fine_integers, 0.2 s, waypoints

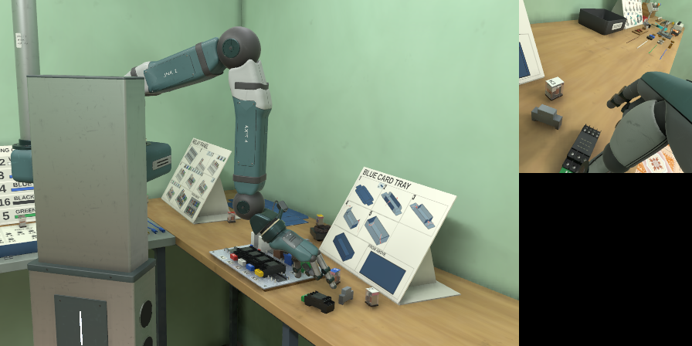R 36 -503 76, 32 -28 -90, -55 -83 7, 66, tips 15 -8 124, 16 102 125, 6 44 74. Base. Camera -1149 -655 556, 95 23 -19, 24 -97 2
3605,-50323,7569,27768,-8206,5837,6582,1481,-803,12418,1561,10177,12494,618,4380,7419,0,0,0

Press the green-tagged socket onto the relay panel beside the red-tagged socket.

4495,-50841,4280,27651,-8132,6048,6547,1468,-791,12421,1547,10200,12552,620,4381,7431,1,-1,4
